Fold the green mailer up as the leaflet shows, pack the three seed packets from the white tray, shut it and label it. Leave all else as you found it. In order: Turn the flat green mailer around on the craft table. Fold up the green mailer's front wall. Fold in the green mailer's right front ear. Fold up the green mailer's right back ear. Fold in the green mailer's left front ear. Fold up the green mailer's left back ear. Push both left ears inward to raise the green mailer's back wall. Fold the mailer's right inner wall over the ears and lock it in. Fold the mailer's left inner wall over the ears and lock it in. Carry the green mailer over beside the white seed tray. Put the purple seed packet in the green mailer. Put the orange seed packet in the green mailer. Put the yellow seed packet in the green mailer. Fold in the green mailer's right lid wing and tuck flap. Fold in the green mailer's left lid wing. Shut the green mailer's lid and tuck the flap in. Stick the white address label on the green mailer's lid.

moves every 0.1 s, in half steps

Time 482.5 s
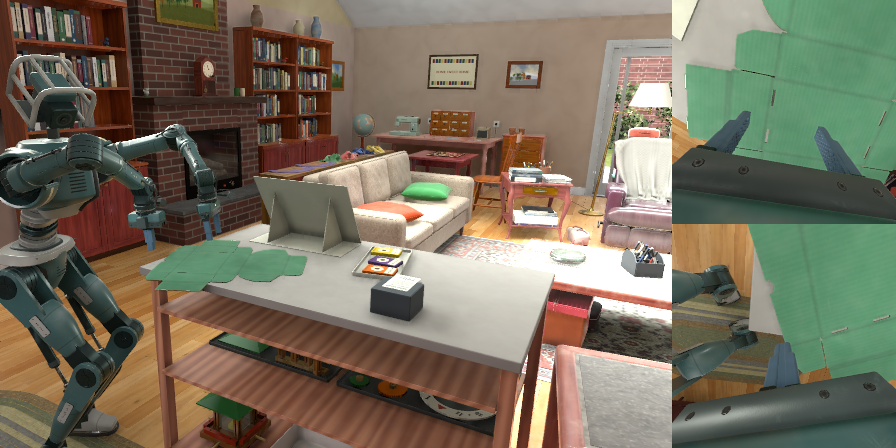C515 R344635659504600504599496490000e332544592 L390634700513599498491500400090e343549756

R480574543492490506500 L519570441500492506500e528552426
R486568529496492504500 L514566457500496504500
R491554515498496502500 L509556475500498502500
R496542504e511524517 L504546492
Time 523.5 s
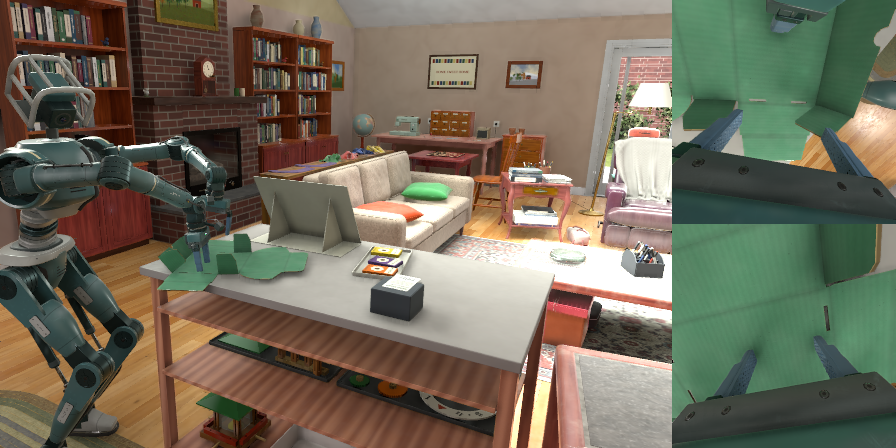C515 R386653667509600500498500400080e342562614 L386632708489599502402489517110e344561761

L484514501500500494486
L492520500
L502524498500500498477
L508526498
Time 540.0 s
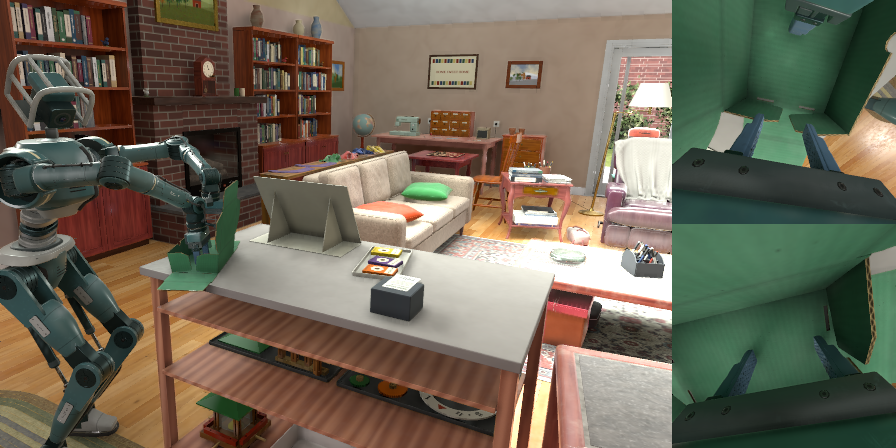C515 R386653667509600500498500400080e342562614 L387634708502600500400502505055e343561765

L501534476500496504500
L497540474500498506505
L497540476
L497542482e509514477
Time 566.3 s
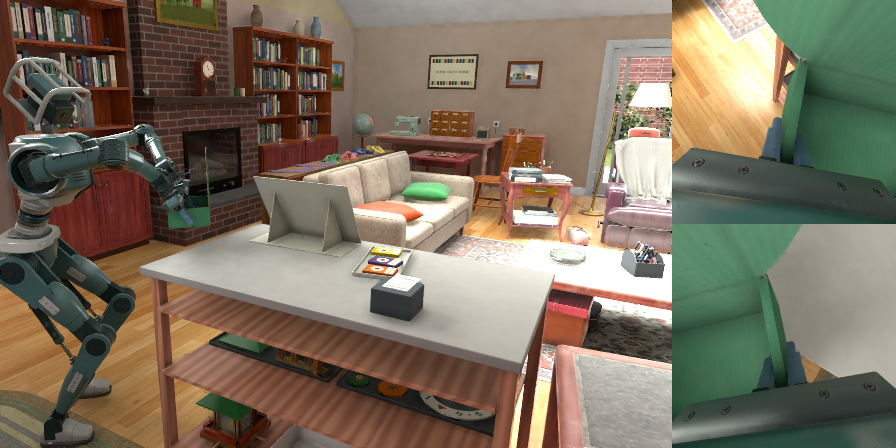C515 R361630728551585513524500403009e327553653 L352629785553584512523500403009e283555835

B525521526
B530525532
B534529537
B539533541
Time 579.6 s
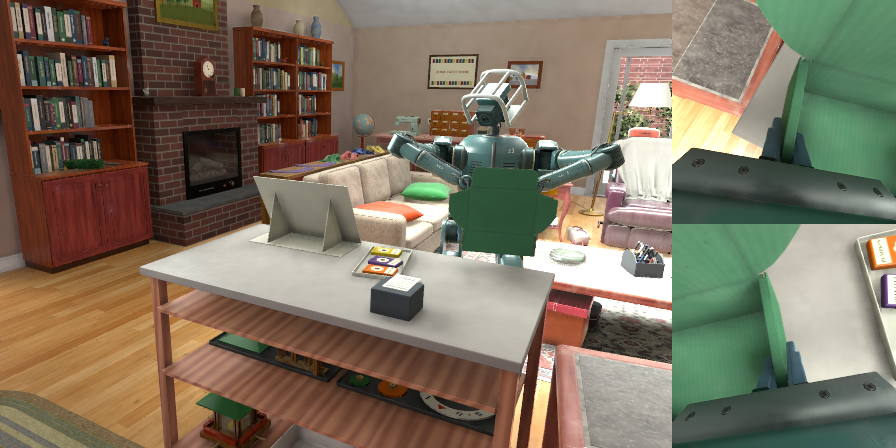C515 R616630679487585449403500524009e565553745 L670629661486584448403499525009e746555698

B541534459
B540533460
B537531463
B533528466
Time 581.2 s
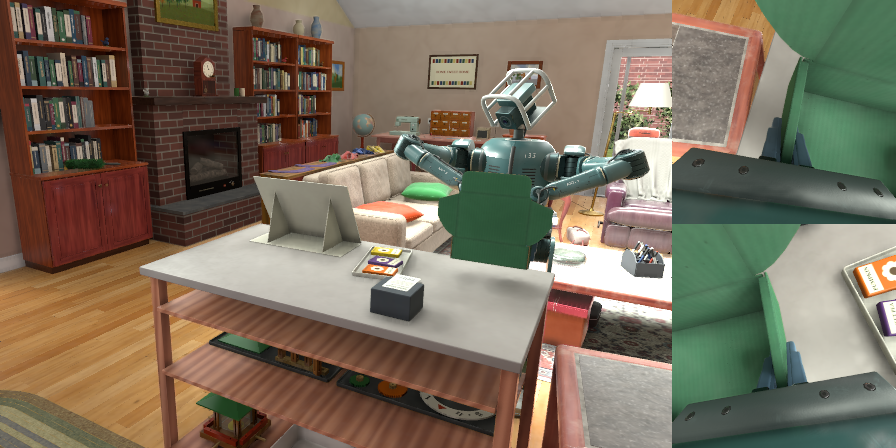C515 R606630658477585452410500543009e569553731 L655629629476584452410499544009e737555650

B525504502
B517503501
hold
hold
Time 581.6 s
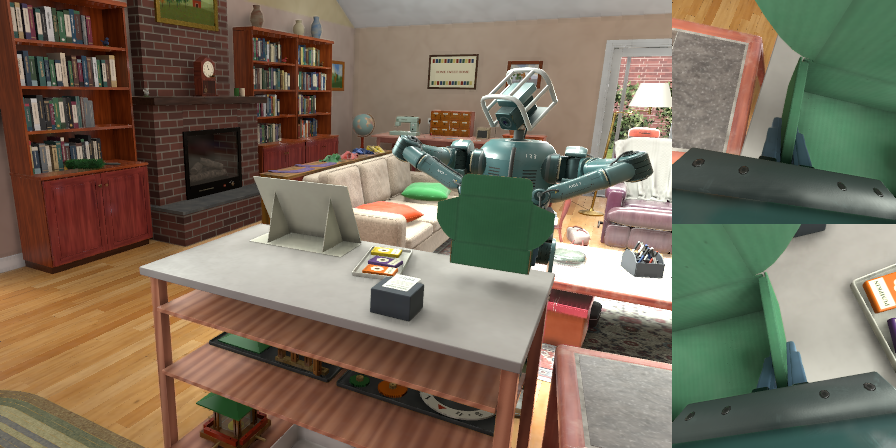C515 R604631649478585453410500543009e567553724 L653630620476585452410499543009e735555643

hold
hold
hold
hold
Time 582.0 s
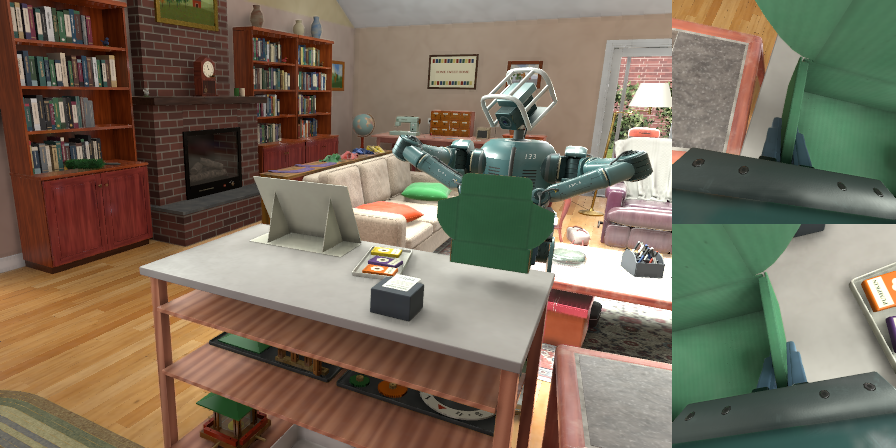C515 R604630650478585452410500543009e567553724 L653629621476584452410499544009e735555643

R506516500 L506516500
R512534499 L512534497
R518552501500502500500 L516552497500502500500
R520558501 L518558497
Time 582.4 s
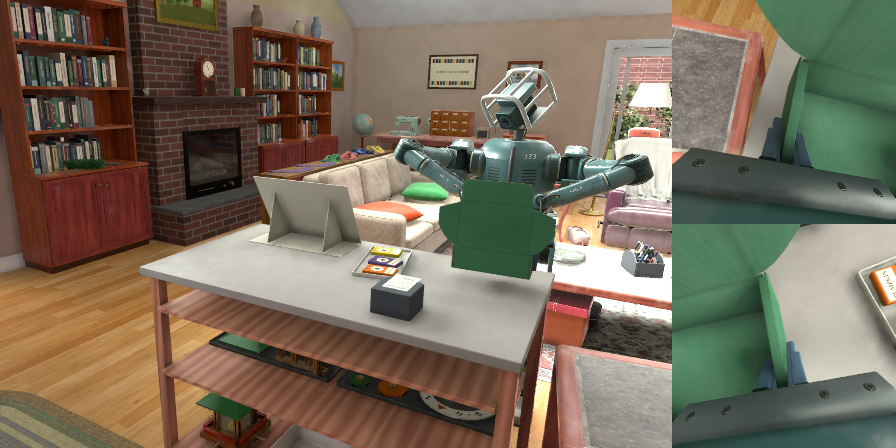C515 R606637650477585452410500543009e568557721 L655636621476584452410499544009e737559642

R516556499e517530475 L514556497
R508550500 L508550498
R504538502 L502538500e490516497
R502528502 L500528500
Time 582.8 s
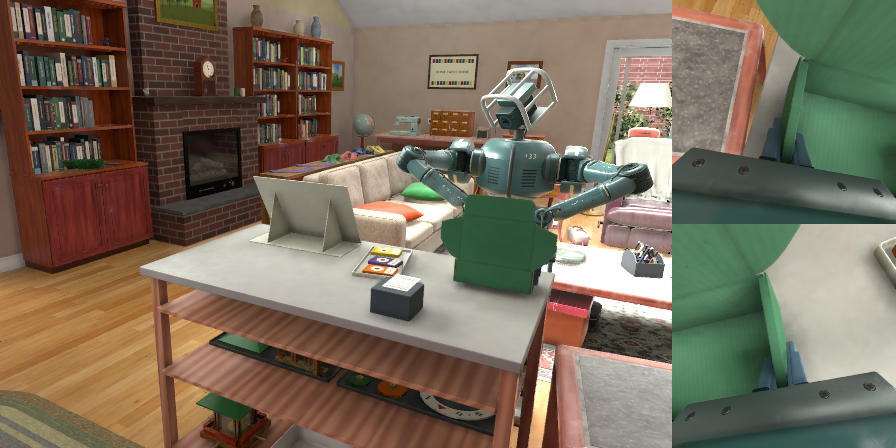C515 R608648650477585452410501544009e571563718 L657647621476584452411499545009e736565642

R500520500 L500520500
R502518500 L500518500500500500500
R500512500 L500510500
hold
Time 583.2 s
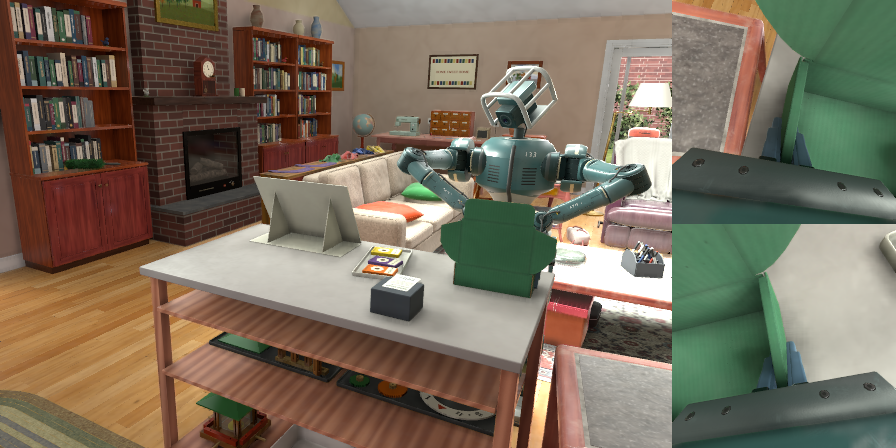C515 R608650650478586454410500544009e571564717 L657649621476585453410499545009e735566642

hold
R500506500 L500504500
R500502500496500502500 L500502500496500500500
R500498500 L500498500
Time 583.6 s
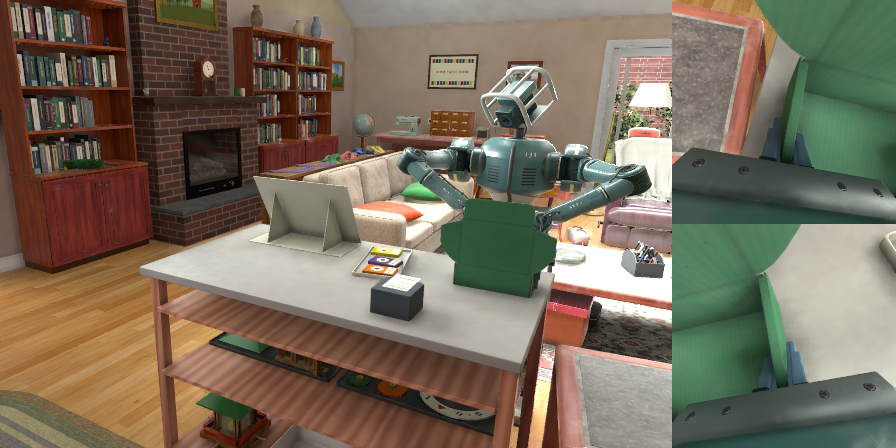C515 R608650650477586453410500544009e571564717 L657649621476585453410500545009e735566642

R500496500498500502513 L500496500498500500513
R500494500 L500494500
R500492498498500500521 L500492500500500500518
R498488498 L500488500
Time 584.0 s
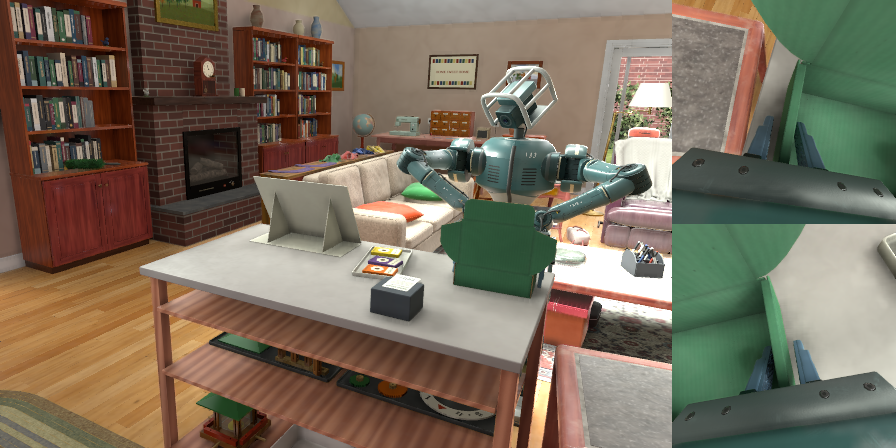C515 R608649649477585453410500544030e571564717 L657648621476585453411500545030e736565642

R500480500498500500504 L500482500
R504468508 L504472506
R507456514 L507460512
R509434522500502500500e493454516 L511442519e516464507
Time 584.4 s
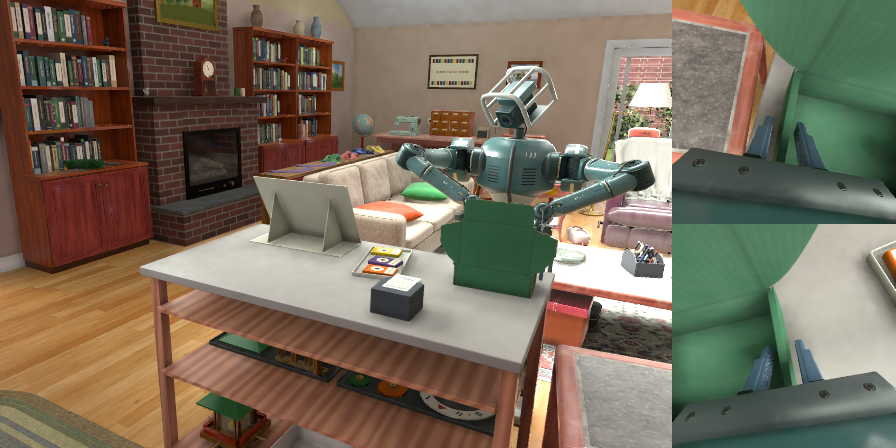C515 R609641651477585452410500544032e570560719 L658641622476585453411500545030e738562642

R508420528502506500540e493446522 L516428527500500498540e524454507
R494430528502516496540e489456527 L530420530502506498540e545454514
R475454527502526492540 L544424534504514496540e567456522
R463478522503534490533 L560436531506522494540
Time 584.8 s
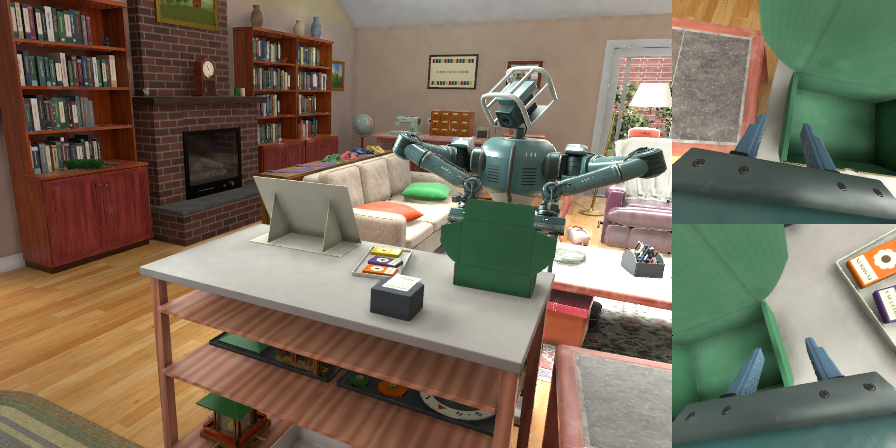C515 R606628657474586456417503556063e567551724 L666624629474586455414501551052e747553645

R459490518503538490500 L570448530508530494540
R457498514504538492500 L574456530508534494540
R455500514504536492500 L576458530508534494534
R457500514503536490500e489500517 L574458530510532491500
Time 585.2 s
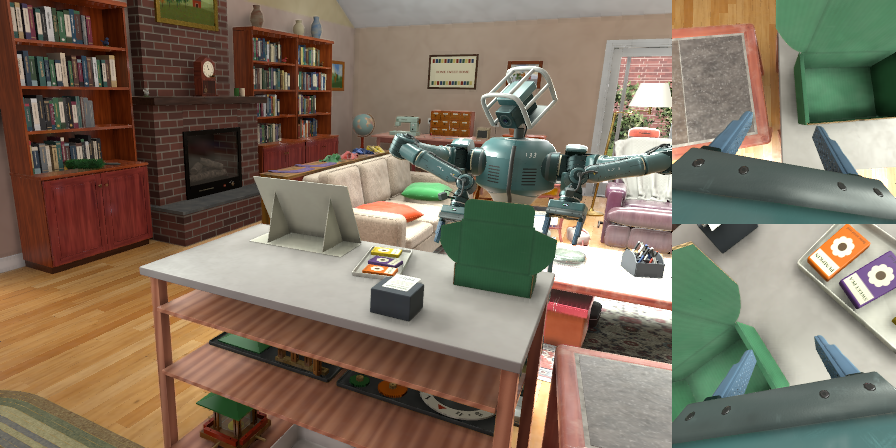C515 R597627661469589467436506577082e564552728 L682614636469589466429501570088e770551655

R457500516503536490500e489500517 L574456528510532491500
R457500516504536492500e489500517 L574456528508534492500
R455500514504536492500e489502517 L570460526508532494500
R457500514501536490500 L555468523508526494500
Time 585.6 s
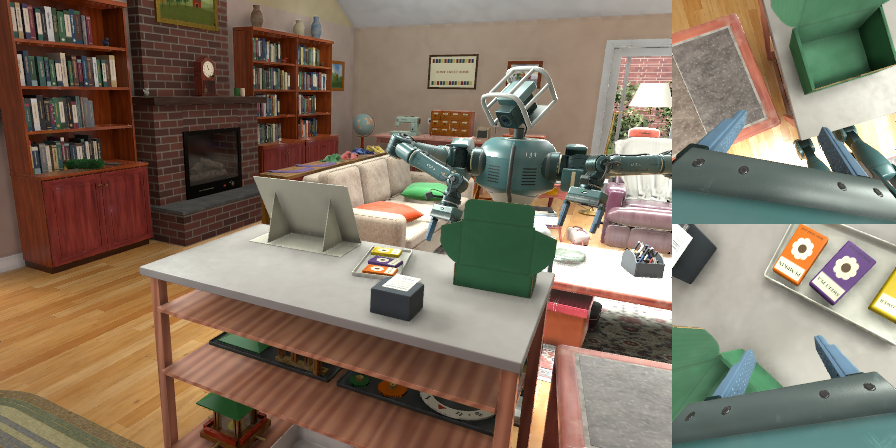C515 R589627664468592476456508590082e562552732 L695606641467591477445501583100e786557668

R457498514501538490500 L541478516506518496500
R455500516503538490500 L522490507502510498500
R457500516503536490500 L508496502
R457500514504536492500 L500500500500500498500
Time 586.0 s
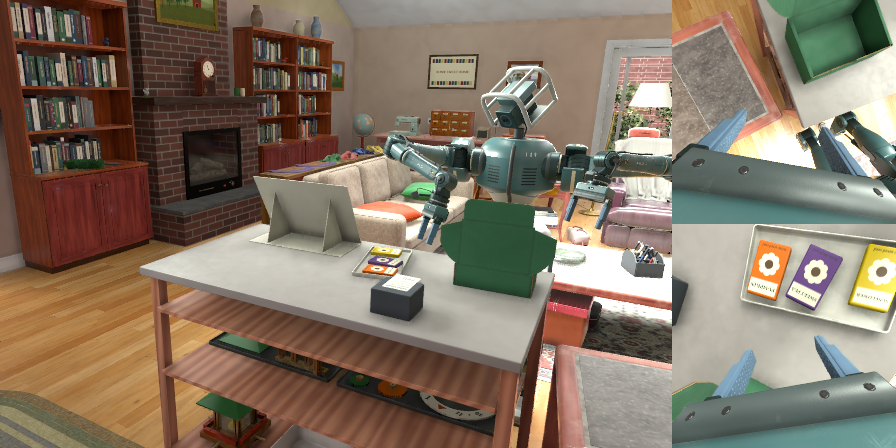C515 R580627667470594487483508598082e559553736 L700603643466592482452500588100e791560672

R457500514504536492500
R457500514503536490500e493500514
R457498516501536490500
R457498516502536492500
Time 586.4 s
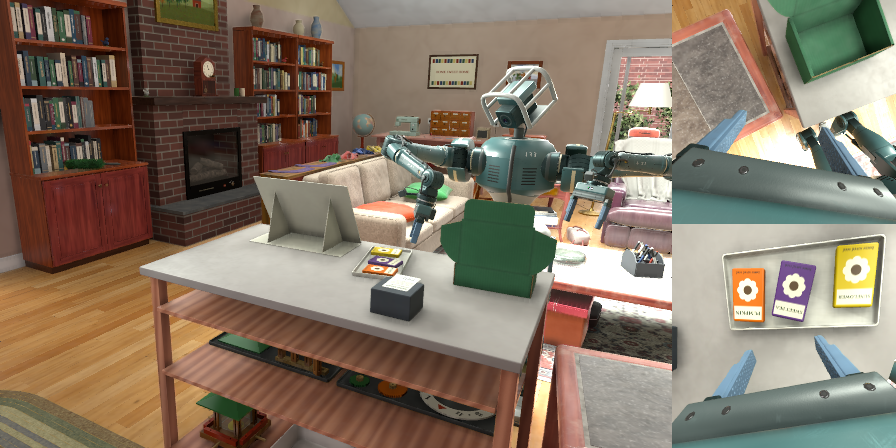C515 R569626671475597498514506599082e557554740 L700603643467593482452500588100e790560672

R457500516504536492500
R455500514503536490500
R457500514501536490500
R463500514502532492500
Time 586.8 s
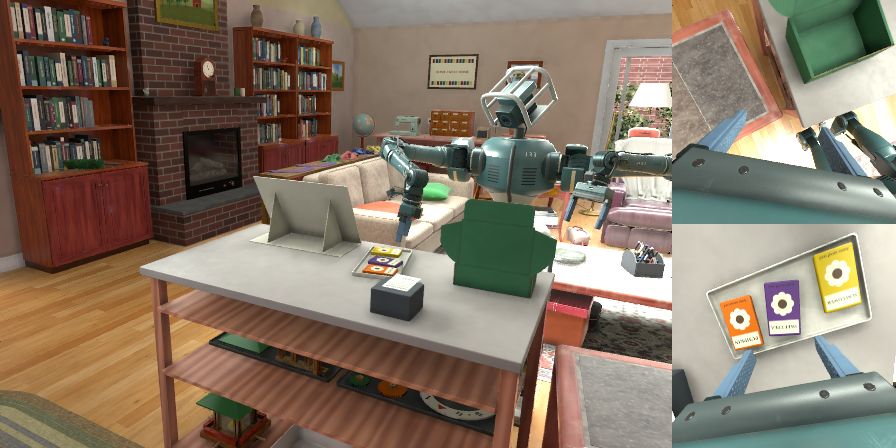C515 R560626674482598506540502592082e556556743 L700603643467593482452500588100e790560672

R469500512504526494500
R482500507502516498500
R494500502
R500498500500500500500
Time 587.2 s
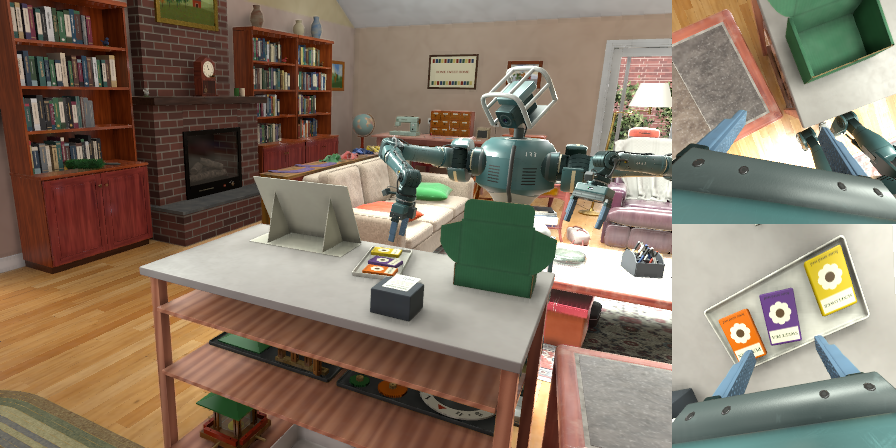C515 R557626675485598508549500587082e555557744 L700603643467593482452500588100e790560672

hold
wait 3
L500498502
L502496502
L502496502
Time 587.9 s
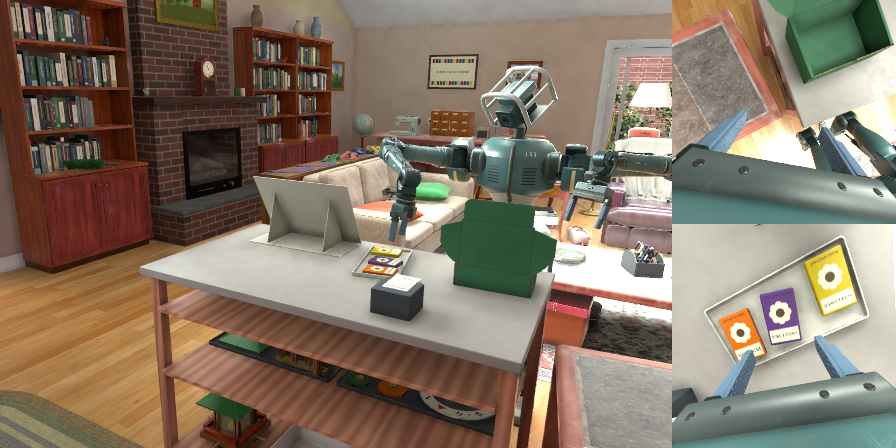C515 R557626675485599508549500587082e555557743 L700602643467593482452500588100e790560672

hold
hold
hold
R492518504
R482538509
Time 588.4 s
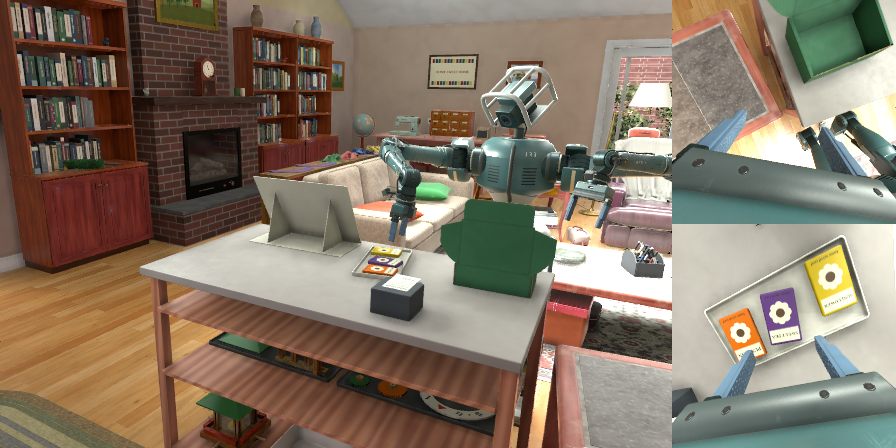C515 R557627675485599508549500587082e555557744 L701602643467593482452500588100e791560672

R475556513500502500500e496516504
R473566516
R473566516
R475562515500502500500
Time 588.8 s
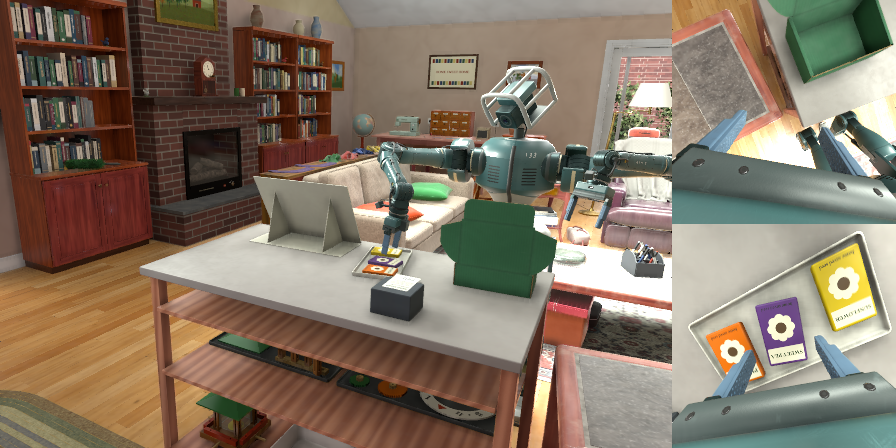C515 R551640678485599509549500587082e554562745 L701602643467593482452500588100e790560672

R483548511
R492536504
R498530500
R500528500
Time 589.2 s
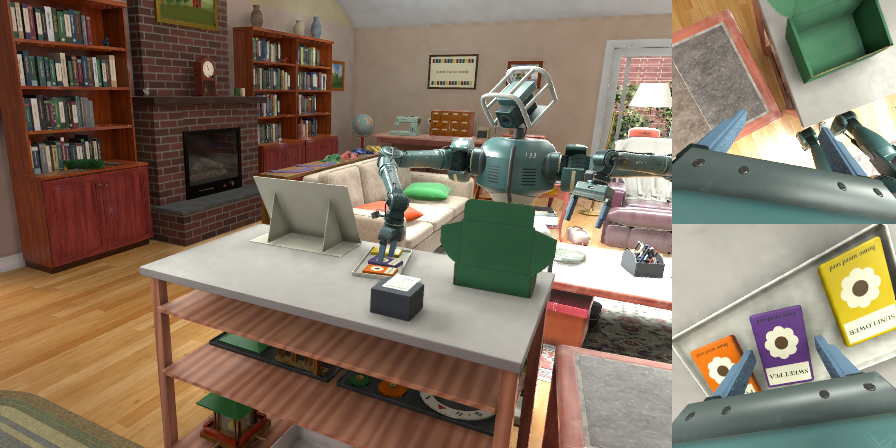C515 R549649679485599509550500586082e554567744 L701602643467593482452500588100e790560672

hold
R500504500
hold
R500500500500500500497
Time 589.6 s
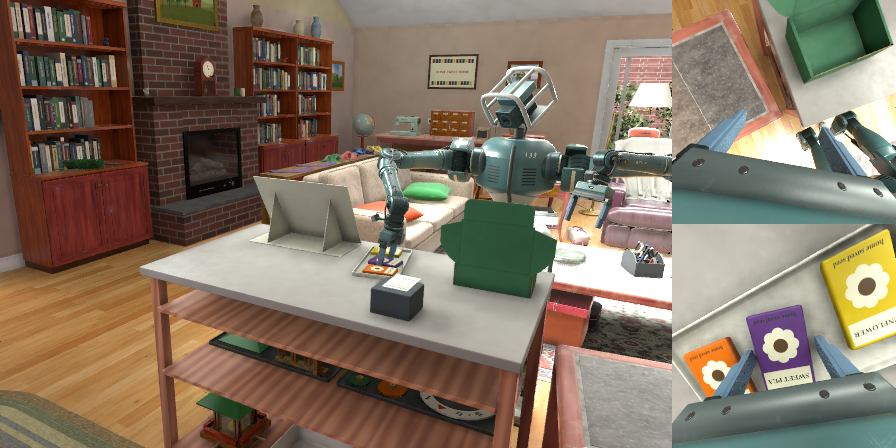C515 R549651680485599509550500586082e554568744 L701602643467593482452500588100e790560672

hold
R502500500500500500497
hold
R500500500500500500497
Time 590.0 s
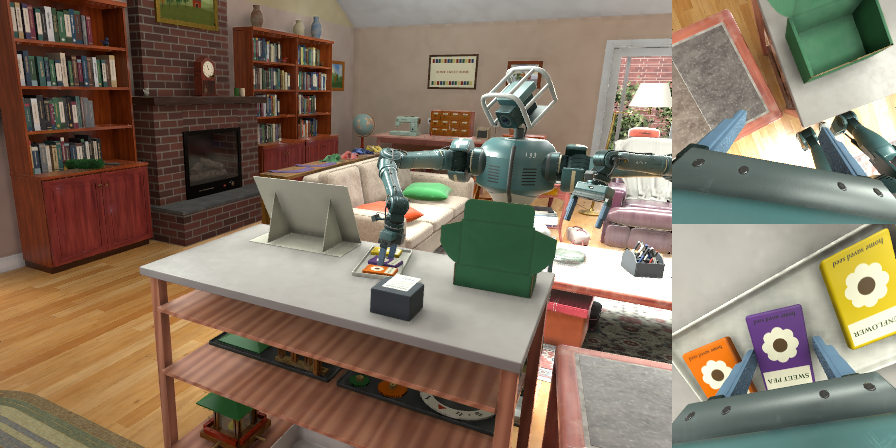C515 R549651680485599509550500586074e554568744 L701602643467593482452500588100e790560672

hold
R500500500500500500497
hold
R500500500500500500497
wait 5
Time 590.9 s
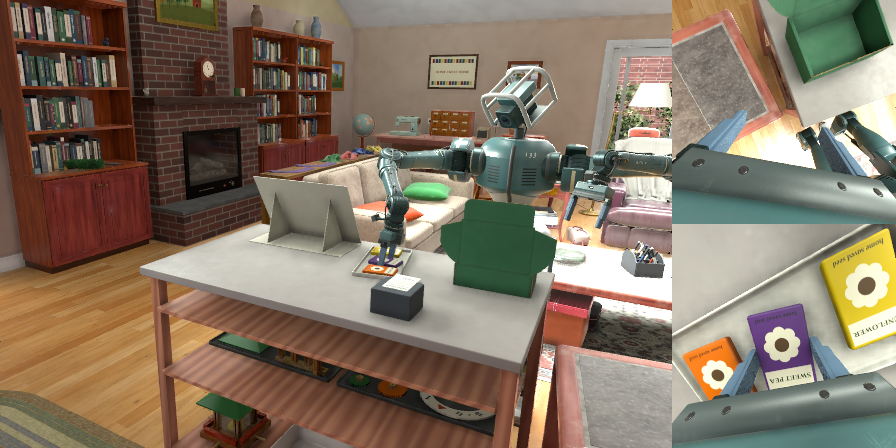C515 R549651680485599509550500586069e554568744 L701602643467593482452500588100e790560672

R500480500
R502458500500498500500
R508438498500492500500e498468508
R516434495500484500500
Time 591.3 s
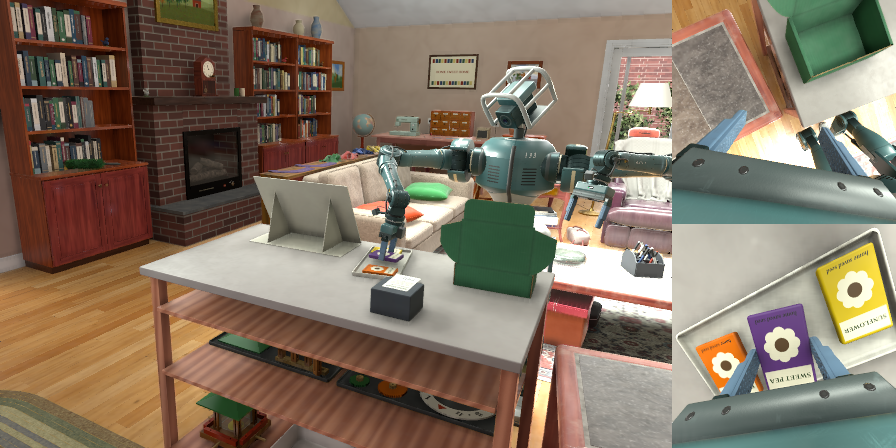C515 R549646680485599508549500587069e554564746 L701602643467593482452500588100e790560672

R526444493500474500500
R534462490500468500500
R535476488500464500500
R538484490502462500500
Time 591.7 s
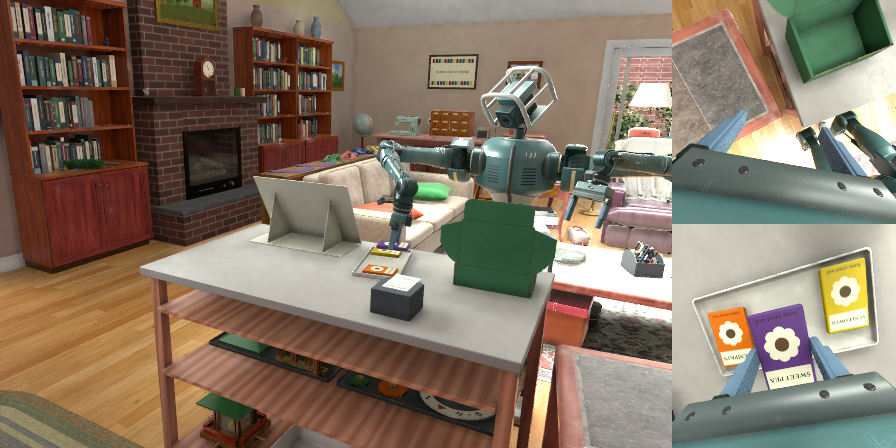C515 R555635678484599505531500595069e554560747 L701602643467593482452500588100e790560672

R538488490502462500500
R539490488500462500500
R539490488500462500500e504488494
R538490490500462500500e504484496
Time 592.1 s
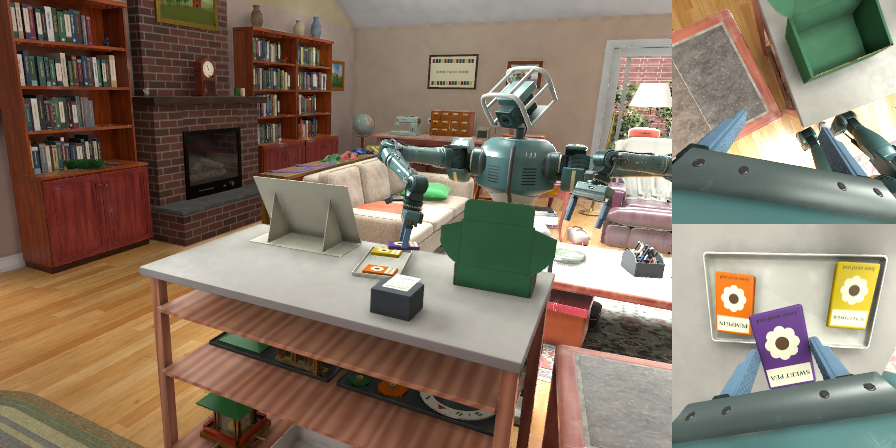C515 R563633676483599501503500600069e554558745 L701602643467593482452500588100e790560672

R538490490500462500500
R538490490500462500500
R537488488500462500500
R538488490500464500500
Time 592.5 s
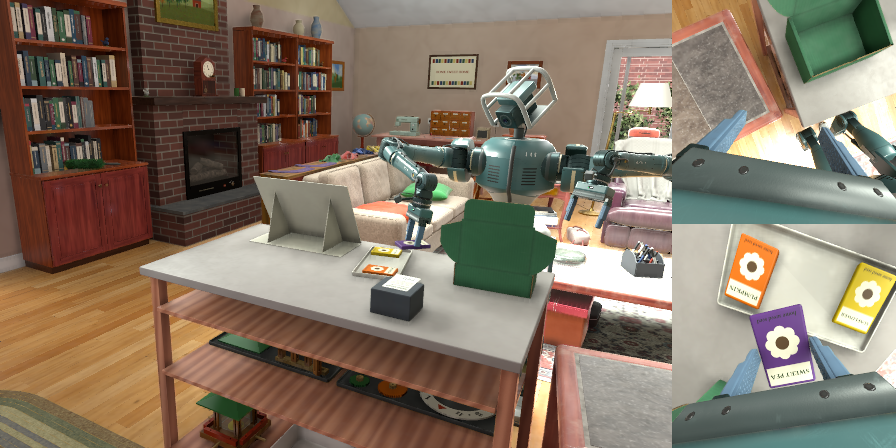C515 R571630674483599496474500597069e555557744 L701602643467593482452500588100e790560672

R538490490500462500500
R537490488500462500500
R541490488500462500500
R543490486500462500500
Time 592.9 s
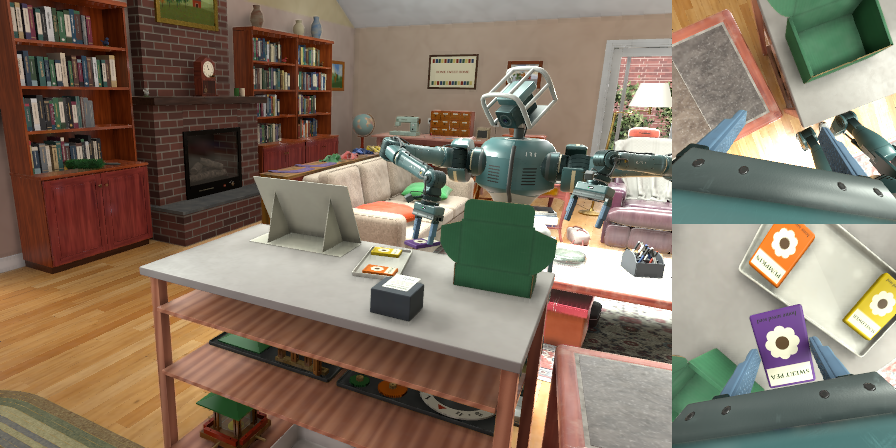C515 R579628671485598491448500586069e556556742 L701602643467593482452500588100e790560672

R545490484500462500500
R549490481500464500500e513488477
R555490479500464500500
R561488475500464500500
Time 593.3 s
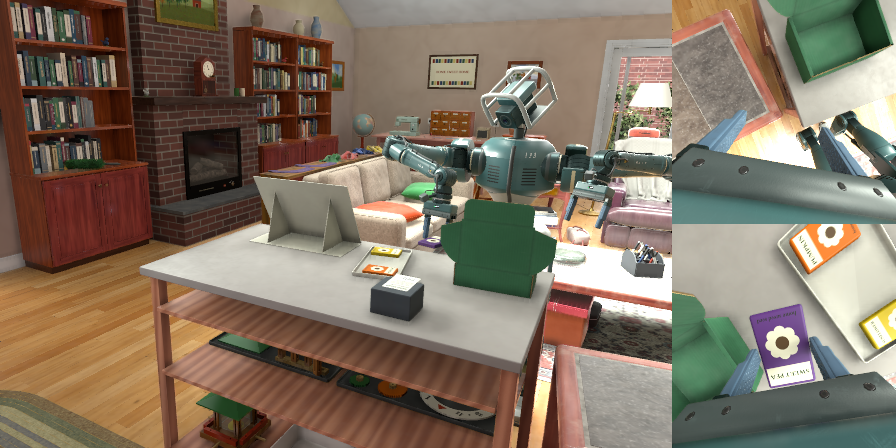C515 R591626667489598487424500565069e559554737 L701602643467593482452500588100e790560672

R568490466500466500500
R576492458500470500500
R585494449500478500500e548494431
R591496443500486500500e560494425
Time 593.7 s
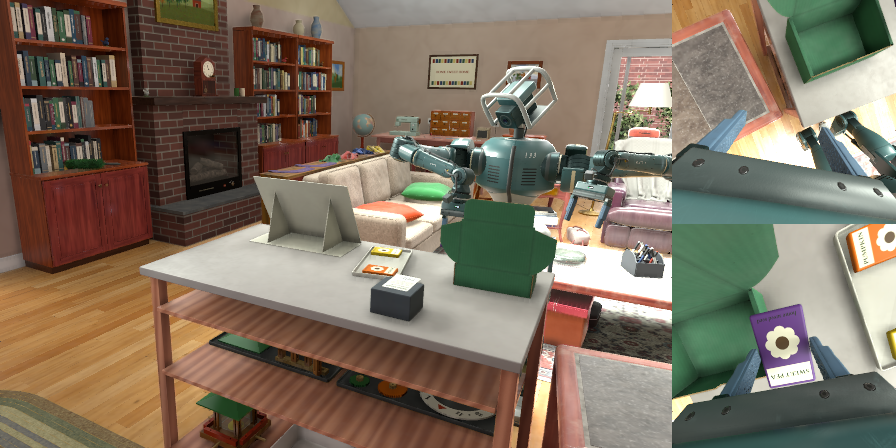C515 R607624658492599485412500547069e566554725 L700602643467593482452500588100e790560672

R591498439e568502424
R589502437e574508428
R587508437e579508434
R581518444
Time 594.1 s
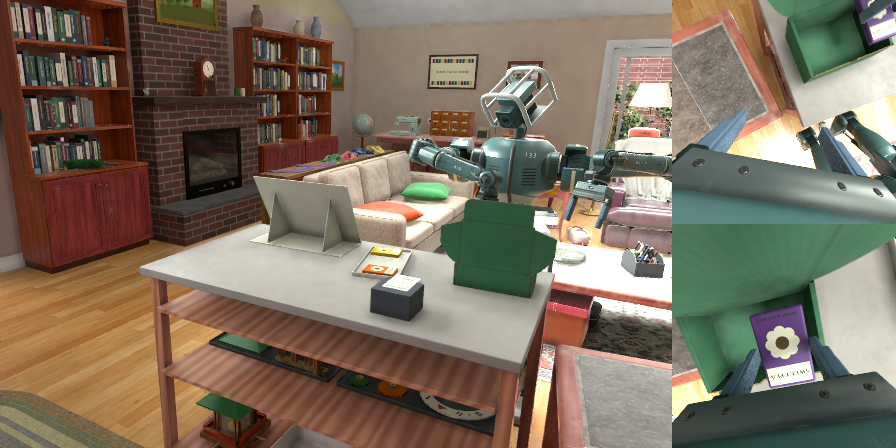C515 R624624647492599485411500545069e582555709 L701602643467593482452500588100e790560672

R556540461
R531564478
R510578491
R502580498
